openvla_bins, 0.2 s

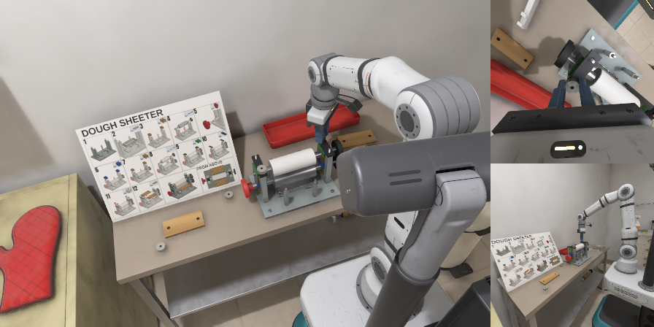R 220 -81 1069, 11 65 75, -51 68 -52, 23. Base. Camera 1697, -10 -65 -75

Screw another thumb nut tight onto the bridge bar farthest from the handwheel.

128 128 128 128 128 128 0 128 128 128
